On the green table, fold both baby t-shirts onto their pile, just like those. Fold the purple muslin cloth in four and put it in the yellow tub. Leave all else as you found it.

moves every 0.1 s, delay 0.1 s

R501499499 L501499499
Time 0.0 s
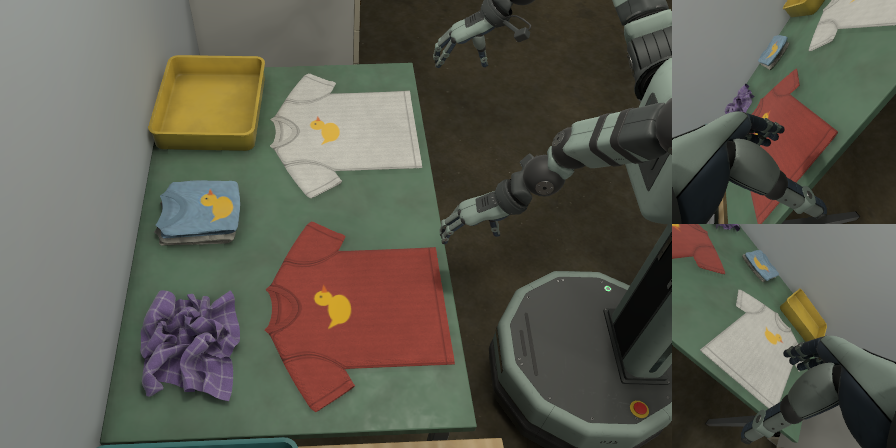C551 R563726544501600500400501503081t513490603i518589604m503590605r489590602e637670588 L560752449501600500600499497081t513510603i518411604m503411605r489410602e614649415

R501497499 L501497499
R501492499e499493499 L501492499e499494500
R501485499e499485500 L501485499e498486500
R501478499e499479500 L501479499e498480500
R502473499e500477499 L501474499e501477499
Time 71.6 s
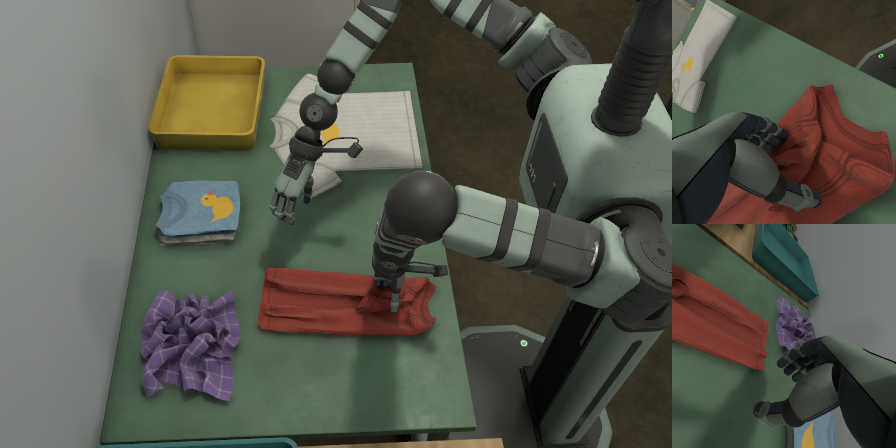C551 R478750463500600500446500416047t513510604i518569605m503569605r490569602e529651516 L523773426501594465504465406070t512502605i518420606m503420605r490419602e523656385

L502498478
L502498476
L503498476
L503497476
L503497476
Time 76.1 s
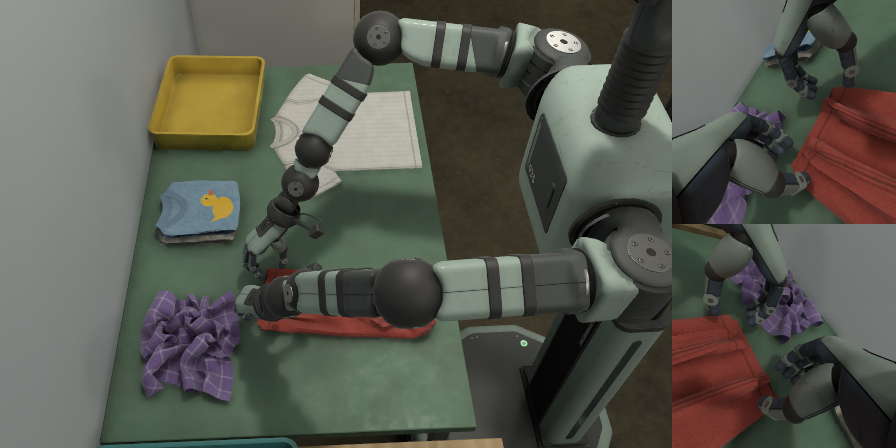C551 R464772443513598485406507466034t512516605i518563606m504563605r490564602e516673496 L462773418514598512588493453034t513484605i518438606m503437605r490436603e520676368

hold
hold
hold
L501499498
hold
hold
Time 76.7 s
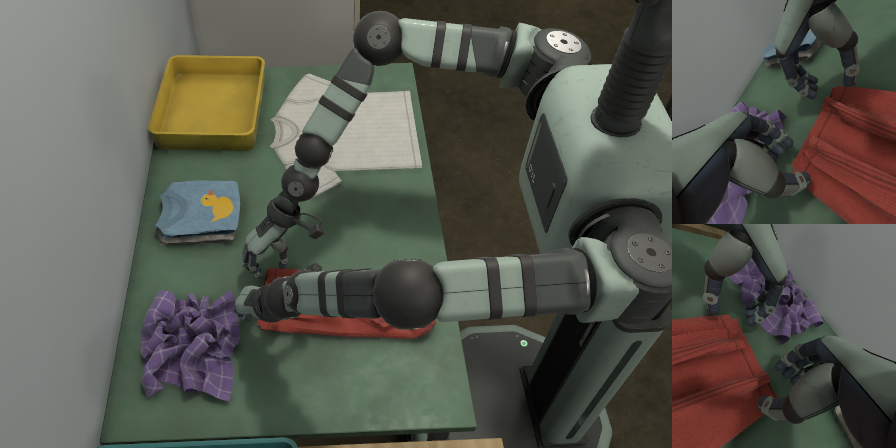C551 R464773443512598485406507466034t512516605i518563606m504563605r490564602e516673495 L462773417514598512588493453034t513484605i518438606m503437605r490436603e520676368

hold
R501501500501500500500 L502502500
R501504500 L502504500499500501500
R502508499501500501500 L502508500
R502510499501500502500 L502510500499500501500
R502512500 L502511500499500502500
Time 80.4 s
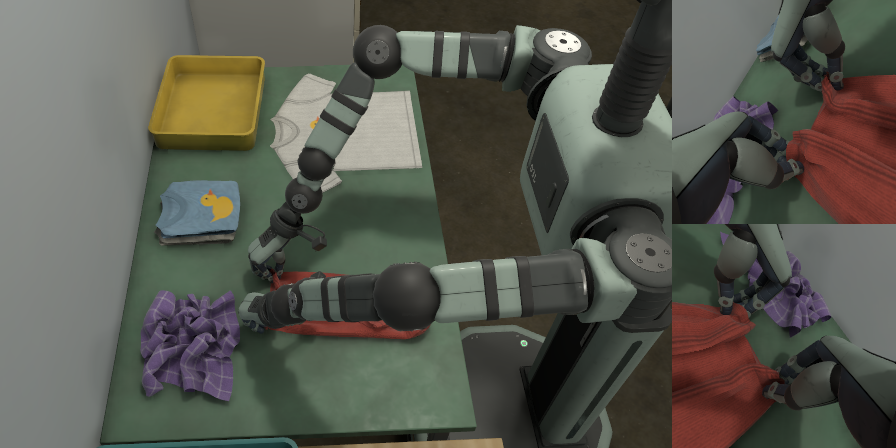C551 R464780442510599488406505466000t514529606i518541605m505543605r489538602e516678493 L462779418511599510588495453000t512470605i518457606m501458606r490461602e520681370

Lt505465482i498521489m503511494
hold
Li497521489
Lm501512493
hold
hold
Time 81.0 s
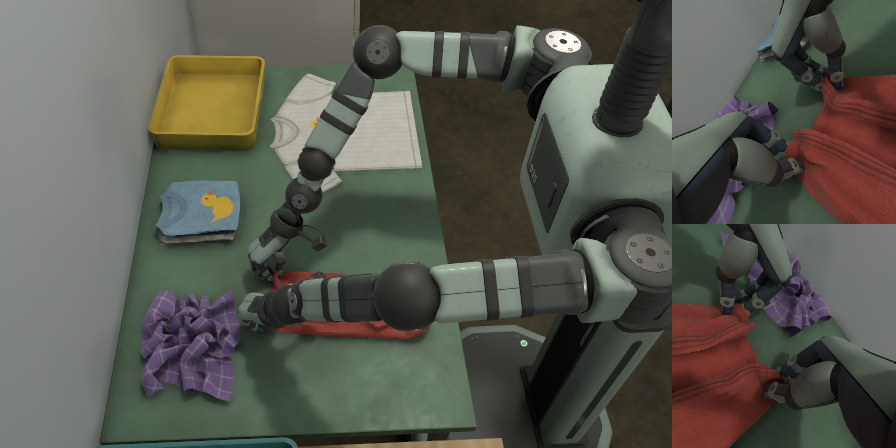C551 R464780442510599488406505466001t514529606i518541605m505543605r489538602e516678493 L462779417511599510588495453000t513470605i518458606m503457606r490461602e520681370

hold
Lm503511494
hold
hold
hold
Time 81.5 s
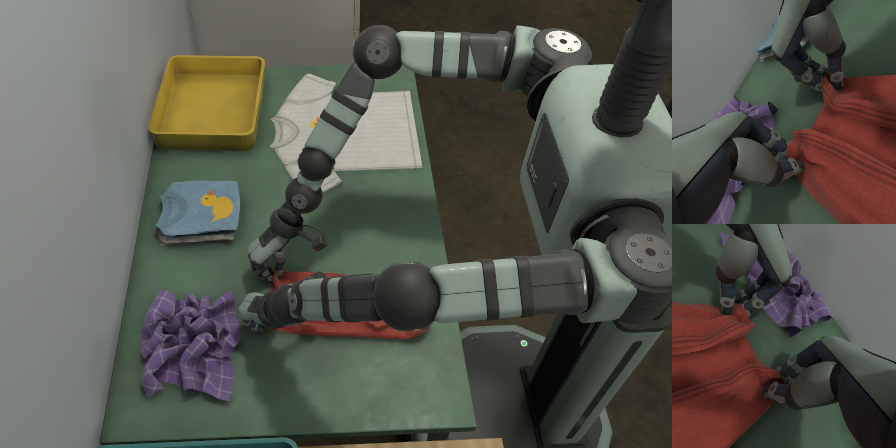C551 R464780442510599488406505466001t514529606i518541605m505543605r489538602e516678493 L462779417511599510588495453000t513470605i518458606m504457606r490461602e520681370

R501497500 L502498499
R502493500 L503493499
R504486500 L504487499
R506480500 L506481499m500512493
R508476500 L509477499
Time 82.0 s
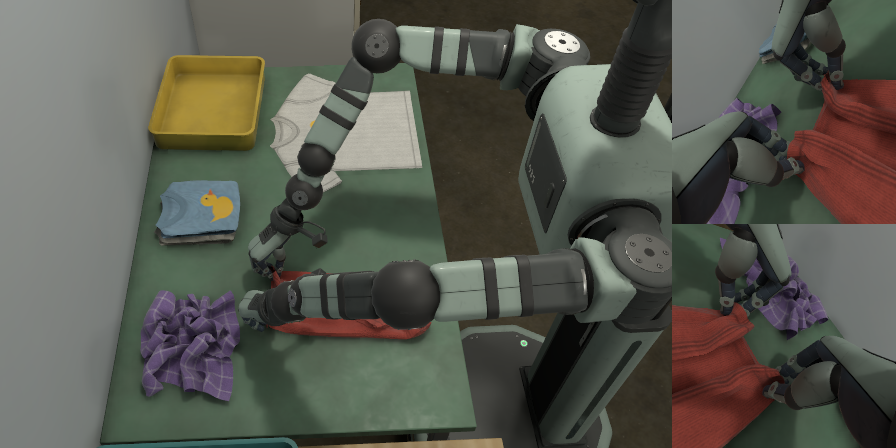C551 R465775442510599488406505466000t514529605i518541605m505543605r489538602e516673494 L463775417511599509588494453000t513470605i518457606m504457606r490461602e520676368

R510475500 L510475499e502482490
R512475499 L512476499
R515477498 L515477499
R518478499 L518477499
R521478499500500501500 L521478498
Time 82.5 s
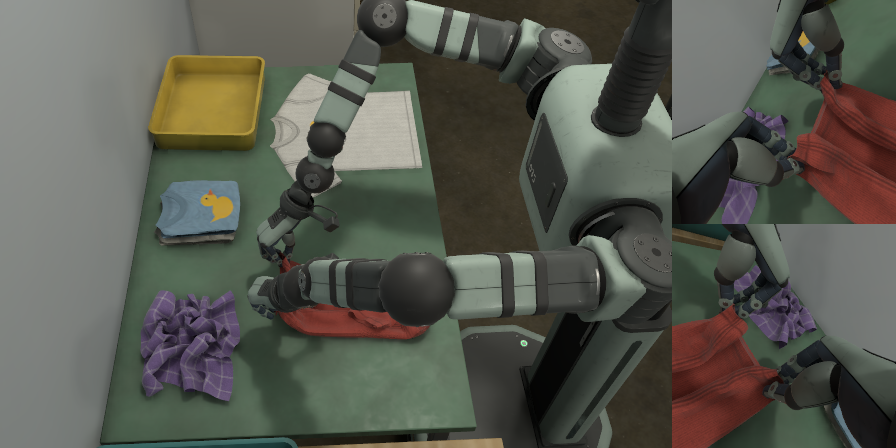C551 R470763442510599488406505466000t514529605i518541605m505543605r489538602e518664497 L469764417511599509588495453000t513470605i518458606m505457606r490461602e521667364

R524480499 L523480498501500501500
R525483498500500501500e506488509 L524483498
R525488498 L525488498
R524492498 L525492498
R525495498499500501500 L526495498500501501500
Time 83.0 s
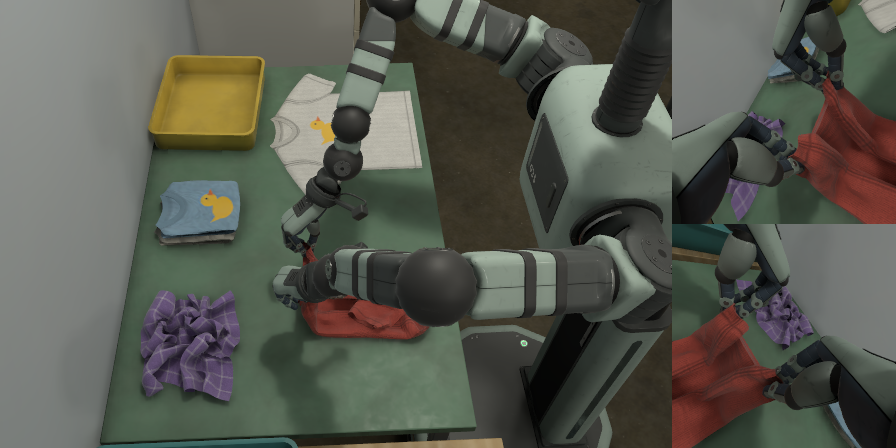C551 R484754441508599488406504466000t514530605i518542605m505543605r489538602e522654502 L482755416510599510588496454000t513470605i518458606m505457606r490461602e526655357

R527497498 L526496497
R528497498500500501500 L528497498501500501500
R529497498500499501500 L529498498
R529498497500499501500 L529499497501500501500
R528499498500500501500 L528499498
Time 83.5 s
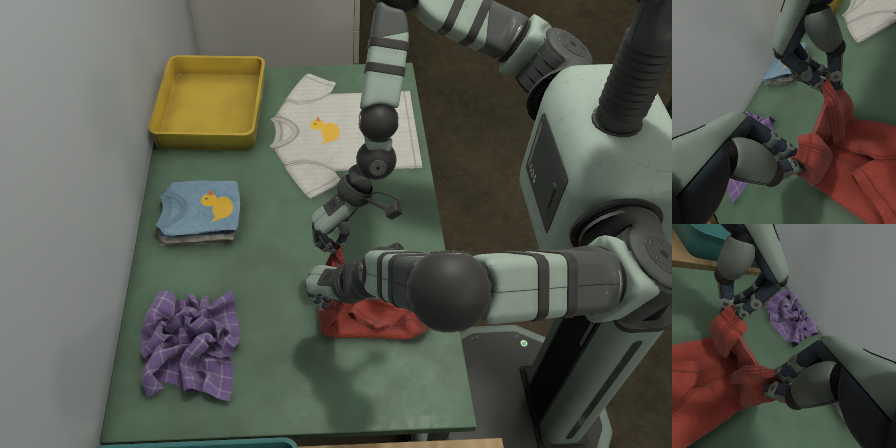C551 R497753440507599487406502465000t514530605i518542605m505543605r489538602e523652503 L495753415508599512588498453000t513470605i518458606m505457606r490461602e528652354

R528500498499500502500 L528500498500500501500e502501493
R527502498499500502500 L527501498500500502500
R527506498 L527505498501500502500
R527509498500500502500 L526509498
R526513498499500502500 L526513497501500501500
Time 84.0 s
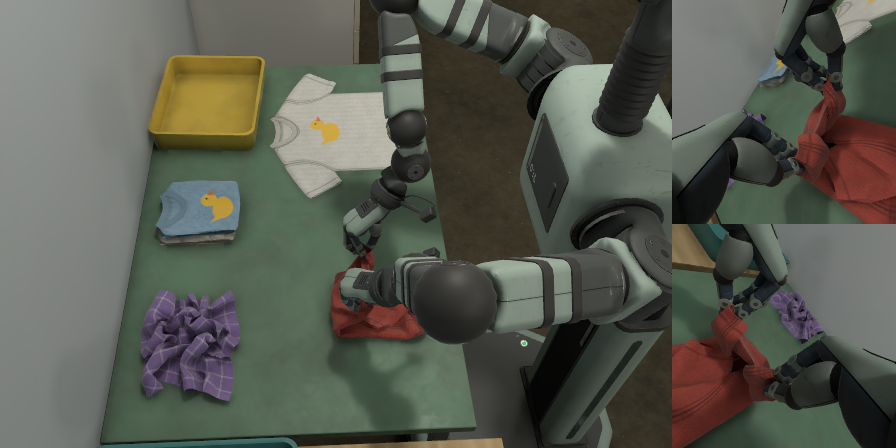C551 R512755439503599486406498466000t514530605i518542605m505543605r489538602e521653498 L510755414505599513588501453000t513470605i518457606m505457606r490461602e528653350

R525515498499500502500e491521488 L525514498501500502500
R524516498e491522485 L524515499501500502500
R524516498500500502500e491524481 L523517499501500502500
R522517499499500502500e491524482 L522518499501500502500
R520518498499500502500e493527485 L520518498501500502500
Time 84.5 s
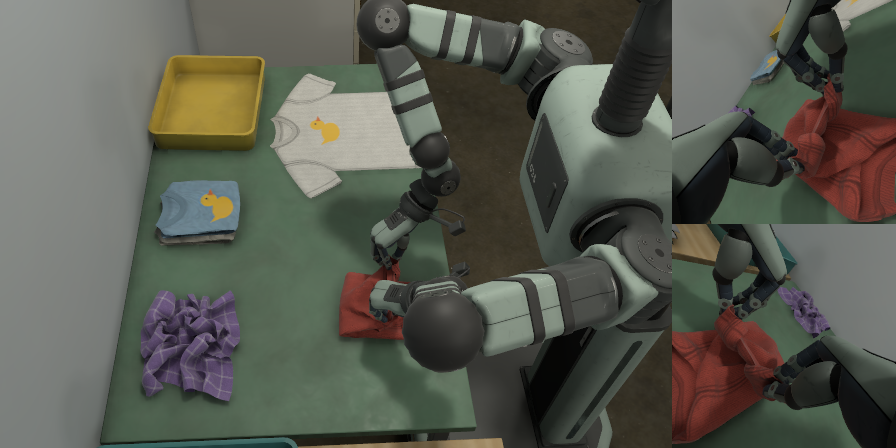C551 R523762438500599485406495466000t514530605i518542605m505543605r489538602e517662491 L521763413502599514588505453000t513470605i518457606m505457606r490461602e527663347

R517517498499500502500e495526488 L517518498501501502500
R514516499500500502500e497525487 L514516499501500502500
R511513500500500502500e498517489 L511513500
R508508499e499509491 L507509500501500501500
R504504500e500503494 L504505500
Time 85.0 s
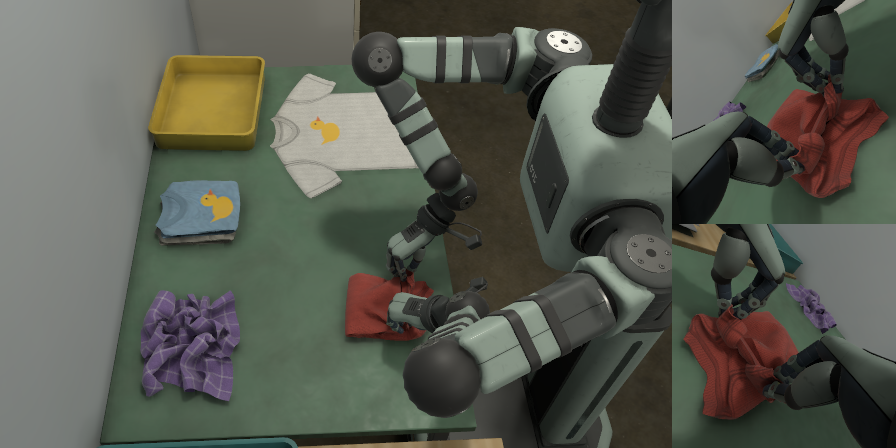C551 R530771438497599484406492466000t514530605i518542605m505543605r489538602e515676483 L529771413499599516588508454000t513470605i518457606m505457606r490461602e528682341

Re500500497
hold
hold
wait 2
R502499499
L501499501
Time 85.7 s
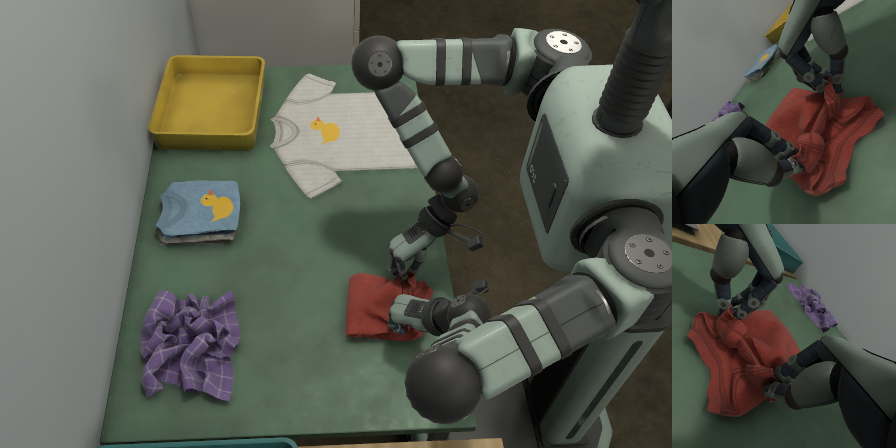C551 R531772438497599484406492466000t514530605i518542605m505543605r489538602e515676483 L529772412499599516588508453000t513470605i518457606m505457606r490461602e528683341

Re500498496
hold
hold
hold
Rt503531484i497483491m499493495r500503501 Lt503470485i497517491m499509494r500498501
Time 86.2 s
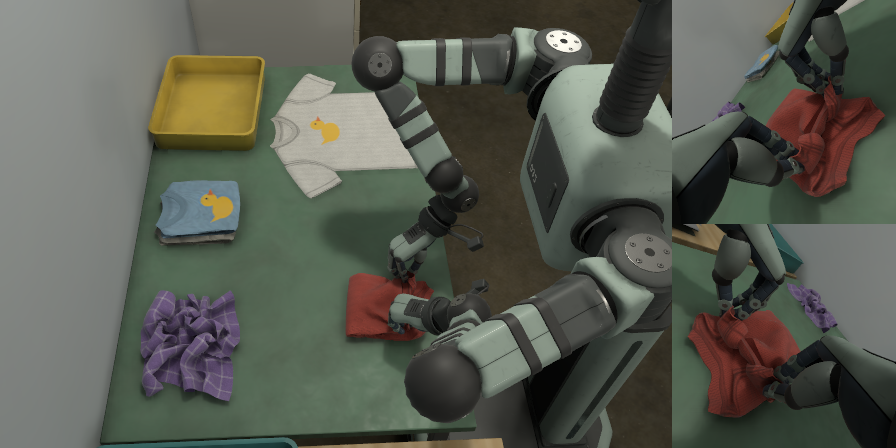C551 R531772438497599484406492466000t514530605i518542605m505543605r489538602e515676483 L529772413499599516588509453000t513470605i518457606m505457606r490461602e528683341

R502499501t500513494i499499498m499505499r499510502 L502500500t501487494i499502498m499496498r499490501
R503499501t499491499i500517501m498519501r499521501e500500502 L503500500499500500500t499509499i500484500m499485500r499475502
R504500500500500499500t499481500i500521500m499521501r500522500e500502506 L504501499t499519500i500481500m501482500r500477501
R504500500t500477500i499521499m499518500e500505510 L503500499499500499500t499522500i499482499m501484499r501485499
R505499500500500499500t500486500i499512499m500508499r501508499e501510515 L504500499t500514500i499487499m500488499r501494498
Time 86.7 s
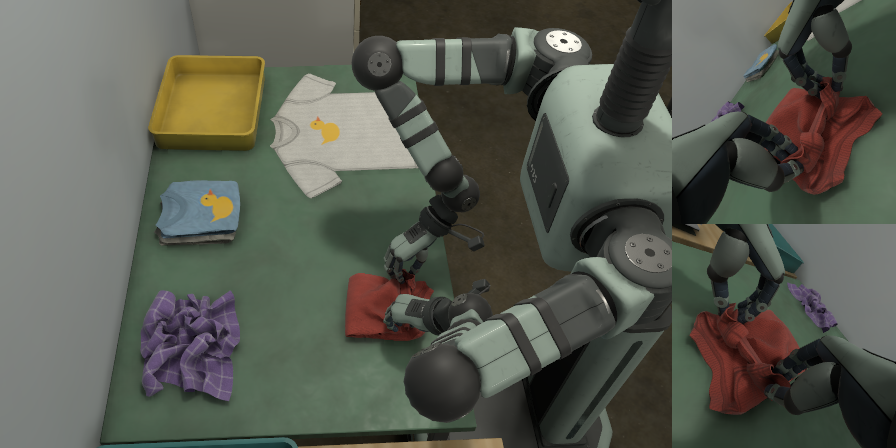C551 R531772438498599484406492466026t513521605i518558606m503561606r489558603e515678485 L530772412500599515588508453024t513479604i519443606m503443606r489439604e528683341

R505499500501500498500t500495500r501506499e502515519 L505499500499500499500t500504500i499494500m500494500r500496498
R506500500501500498500i500501500e503518522 L506500499499500498500
R506499500501500498500t500501500e505524524 L505500499499500498500
R507499501501500498500t500501500r500501500e507530526 L506500499499500498500r500499500
R507499500501500498500e510534524 L507500499499500498500
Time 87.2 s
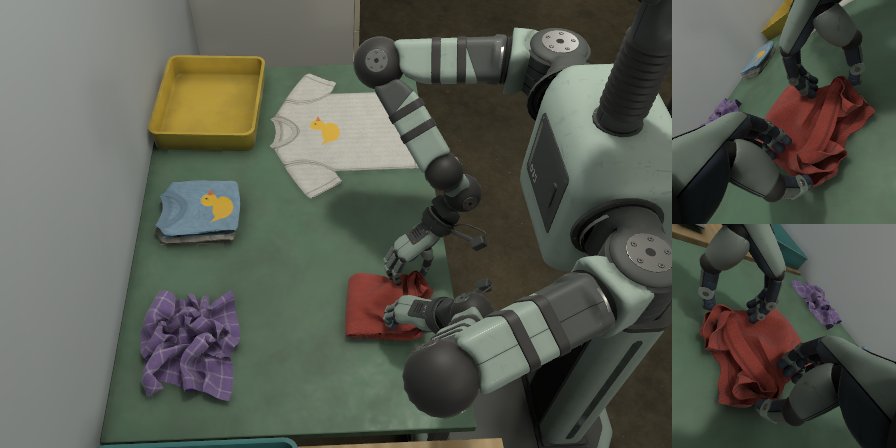C551 R533772438501599485406496466041t513512604i518566605m503566605r490566602e516686495 L532772412502599514588505453041t512487604i517434606m503434605r489434602e528681342

R507500501501500498500e513535519 L507500499499500497500
R508500501501500497500e511532506 L508500499498500497500
R509499500501500496500e506524491 L509500499498500497500
R512498496501500495500e492498470 L511500499498500495500
R512498498502500495500e484472457 L512500499497500494500
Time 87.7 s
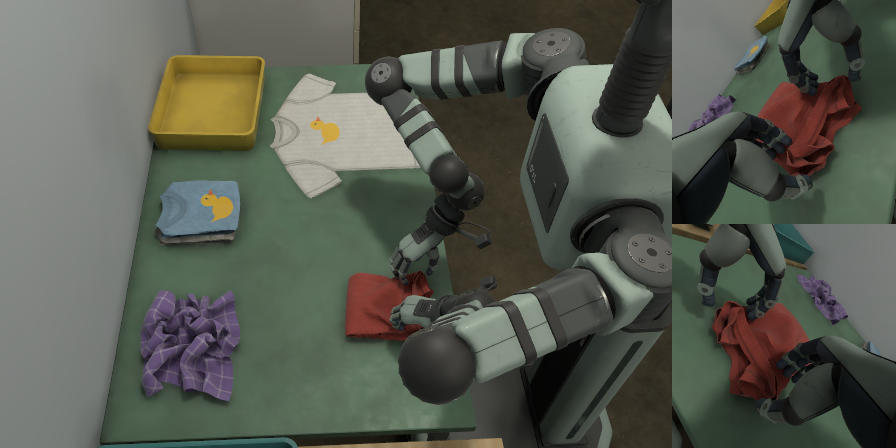C551 R537772439507599486406502466040t513513604i518566605m503566605r490566602e522703501 L535772411507599511588499453040t513487605i517434606m503434605r489434602e526678345

R508499502504500495500e487468470 L510499498496501494500
R504498504504501494500e494477491 L505497497496500495500
R500491505505502495500e494474493 L499491496495499496500e497474524
R495484507506502496500e494464491 L493486495493498497500e498466526
R491483509506501498500e496461499 L488484493493498498500
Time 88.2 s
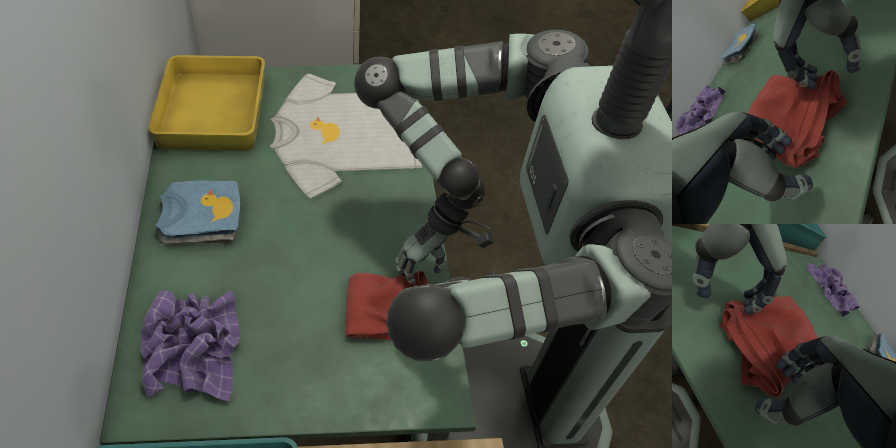C551 R540769440517598493406514467040t513513604i518566605m503566605r490566602e515685487 L538770410517598504588486454040t513487605i517434606m503434605r489434602e522665359

R488485510505501499500e499466509 L486485492495498499500
R485486511503500500500e503470522 L482486492497499500500
R481488511502499500500 L479488492498501501500
R476489512501499501500 L475490493499502502500
R473490512501499502500 L470491493499502502500
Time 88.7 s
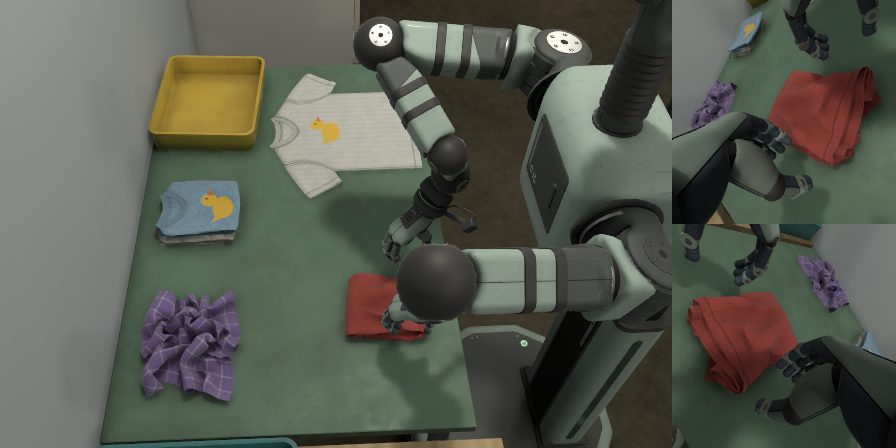C551 R532763445518598500407517469040t513513604i518566605m503566605r490566602e516673494 L530763405518598497588482457040t513487605i517434606m503434605r489434602e525655358

R469492513500498502500 L467491492500502502500
R466493514500497503500 L464492491500502503500
R462494515499496504500 L460494491501503504500
R462495515499496504500 L460495491502504504500
R475496510499497503500 L475497494501503503500
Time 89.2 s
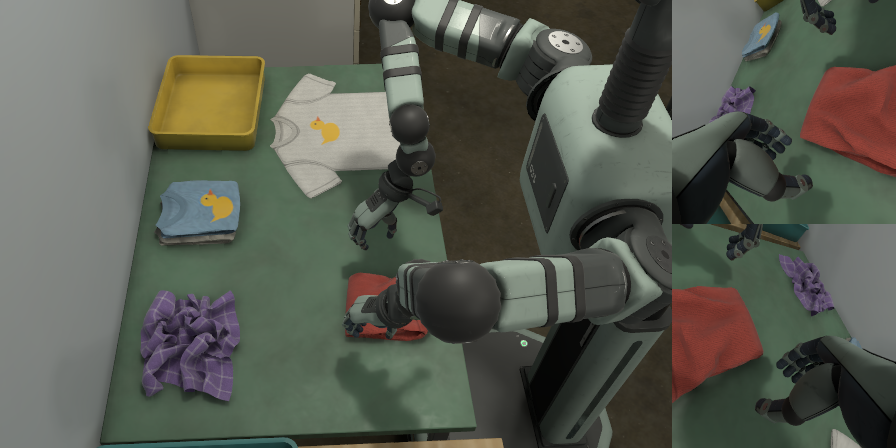C551 R514759452514599501407513465040t513513604i518566605m503566605r490566602e524671517 L511760401513599496587486453040t513487605i517434606m503434605r489434602e530651349

L492498497
hold
L502499500
R502500500
hold
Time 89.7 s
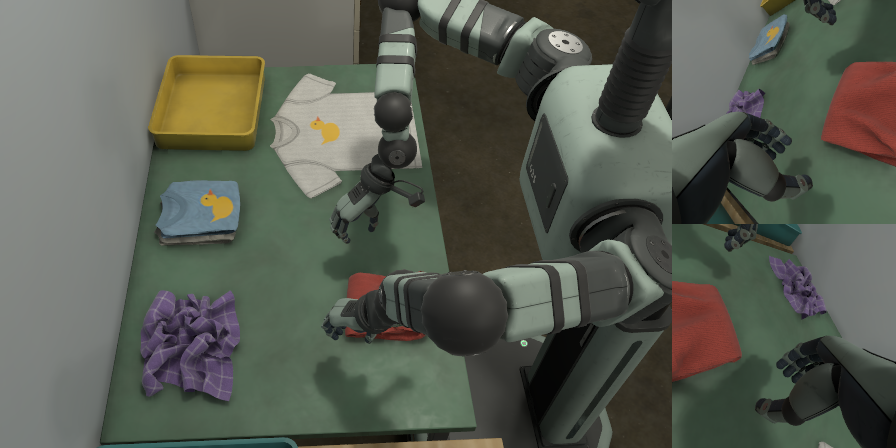C551 R508758454511599500408510463040t513513604i518566605m503566605r490566602e527671523 L504759399511599497586489450040t513487605i517434606m503434605r489434602e531651346

R500500497499501500500t500501500i500499500r500498500 L500500502502499500500t500497500i500502500m500501500r500501500
R500501492498503499500t500506500i500497500m500499500 L501501505503497499500t500493499i500505499m500502499
R499502486495505498500t500501500i500499500r500499500e494507493 L501503509505495497500t500498500i500502500m500501500
R498505481493507497500t500503500i500498500e494513492 L500504513508493496500t500501500m500501500
R498508477491508497500t500498500i500499500m500499500e493515490 L500507516509492496500
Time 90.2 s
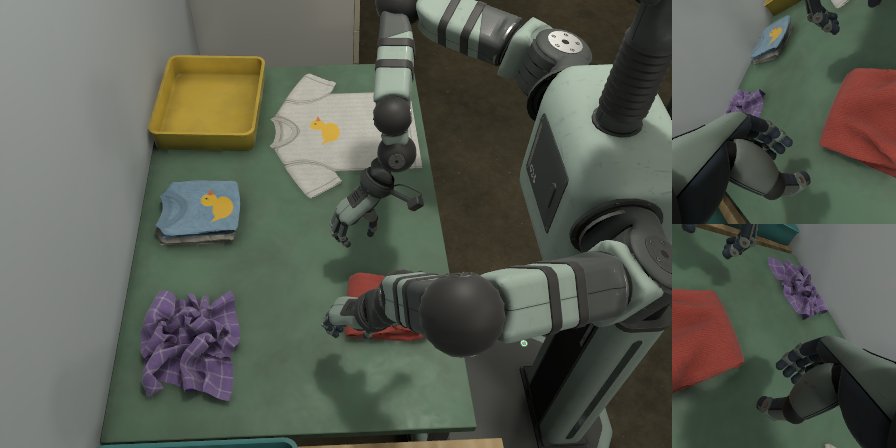C551 R507759450513599494406511467036t513516604i518564605m503565605r490565602e525674520 L504760402514599503588489454034t513483604i517437605m503436605r489435602e530654346

R498511476491508498500t500499500 L500511517510492496500
R498513478492507499500 L500513515509493497500
R499515484494505499500 L501515511506495498500
R500517489i500501500 L501517509503497499500
R500521494499501500500 L501520507
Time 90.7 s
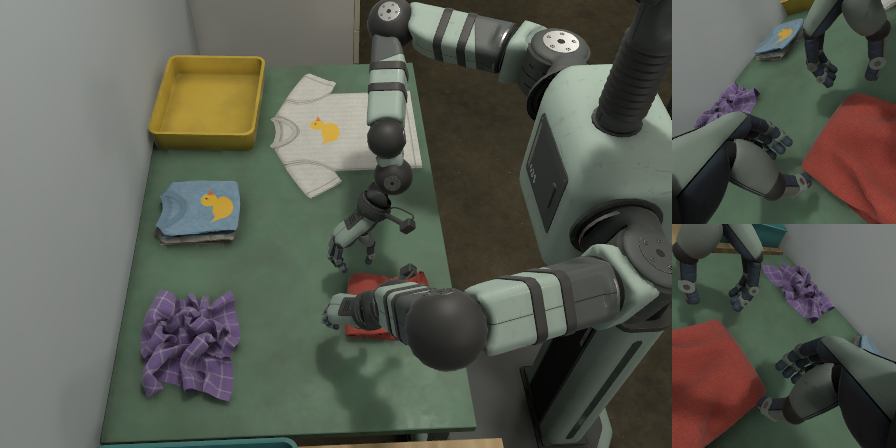C551 R506766440515597480403511477036t513515604i518564605m503564605r490565602e523680515 L504766410518597518593490463037t512485604i517436606m503436605r489435602e527662347

R500523496 L501522505e494522506
R501523498 L501522503e496521503
R501520498 L501520501
R501515499 L501515500
R501510500 L501509500
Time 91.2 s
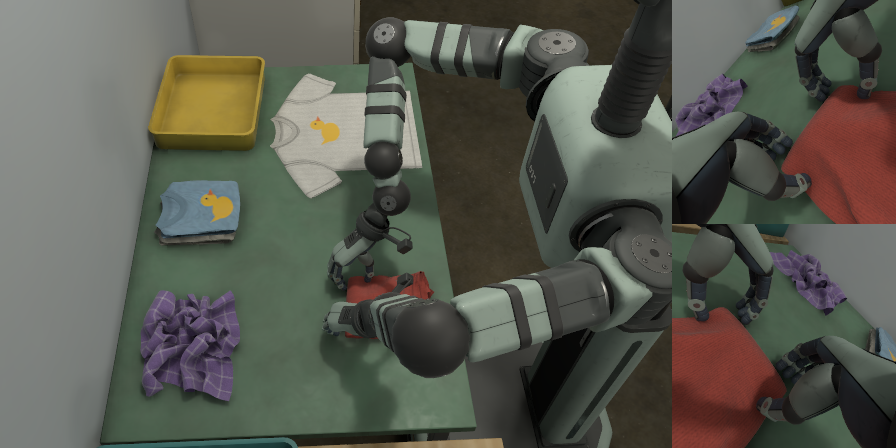C551 R506777437515597479403511478037t513515604i518564605m503564605r490565602e522689512 L504777412518596520593490464037t512485604i517436606m503436605r489435602e524672350

hold
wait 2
Rr499500501 Lr500500501
Rt499501500m500501501 Lm500499500
Rt500504500i500497500m500498501r500498501 Lt500497500i500505499m500503500r500503501
R502503501t500505500i500495500m500496500r500495500 Lt500495500i500506500m500505500r500505500
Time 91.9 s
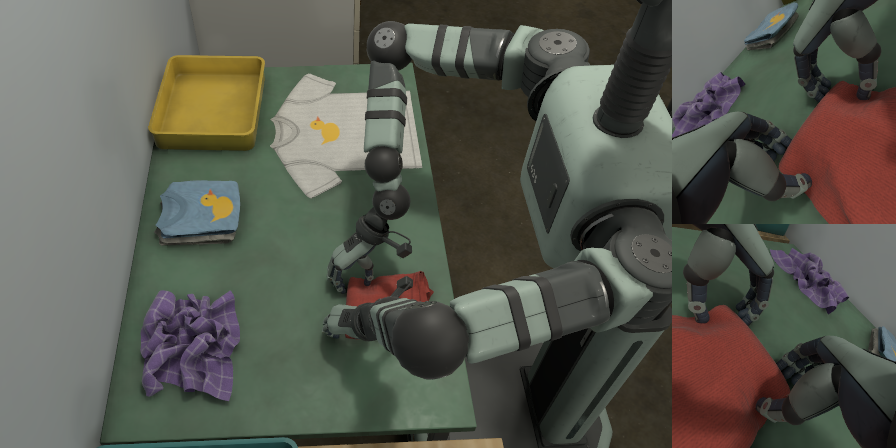C551 R506779437515597479403510478037t513514604i518564605m503563605r490564602e522690512 L504779413517597520593491464037t513486604i517436606m503436605r490436602e524674350

R502503501m500495500r500495500 L502502500i500506500r500505500
Rt500505500i500495500m500495500r500495500 Lt500495500i500505500m500505500r500505500
Ri500495500m500495500r500496500 Lt500495500i500506500m500505500r500505500
Rt499505500i500495500m500496500r500496500 Li500506500m500505500r500504500
Rt499506500i500495500m500495500r500496500 Lt500495500i500506500m500505500r500505500
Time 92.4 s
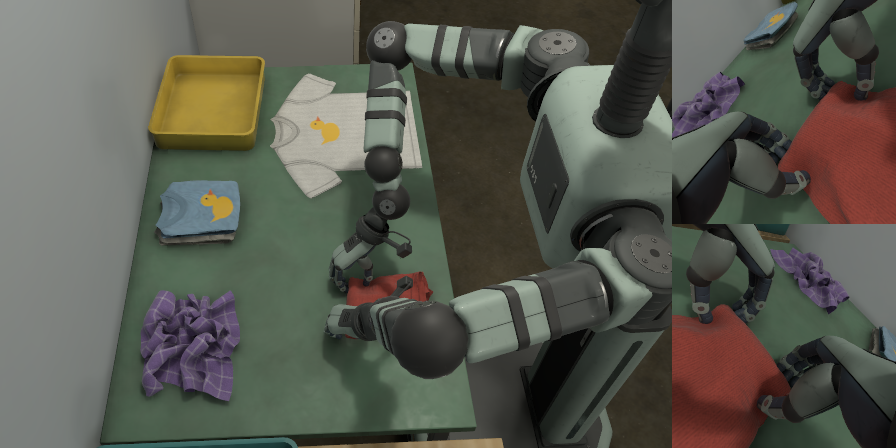C551 R506779437515597479403510478028t513517605i518557605m504557605r490558602e522690512 L504779413518596520593490464026t513483605i517445606m503444605r490442602e524674351

Ri500495500m500495500r500496500 Lt499494500i500506500m500505500r500504500
Rt500502500i500495500m500495500r500496500 Lt499494500i500507500m500505500r500504500
Ri500494500m500495500r500496500 Lt499493499i500507499m500505500r500504500
Ri500494500m500495500r500496500 Lt500497499i500508499m500505500r500504500
Ri500494499m500495500r500496500 Li500507499m500505500r500504500
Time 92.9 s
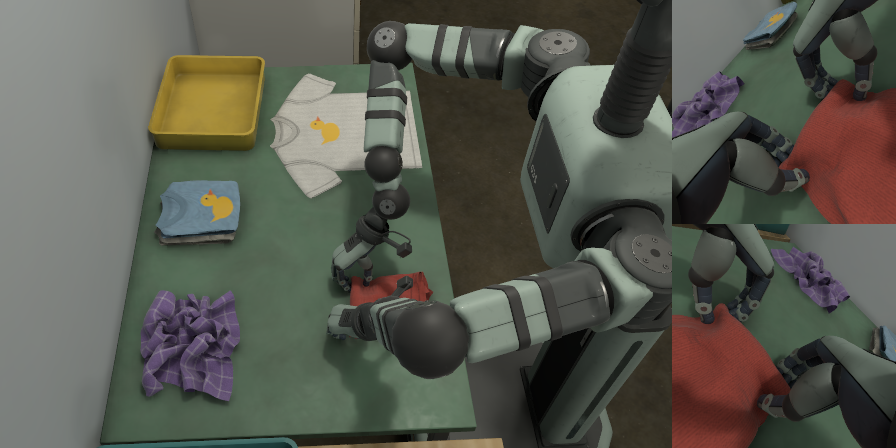C551 R506779437515597479403511478020t513517605i518551606m504550605r490552602e522690512 L504779413518596520593490464016t513480605i518453606m503451605r490448602e524674351

Ri500493499m500495500r500496500 Li500506499m500505500r500505500
Ri500494500m500495500r500496500 Li500506499m500505500r500505500
Ri500495500m500495500r500496500 Li500506498m500505500r500505500
Ri500494499m500495500r500496500 Lm500506500r500505500
Ri500493498m500494500r500496500 Lt500495499i499502499m500501499r500505500
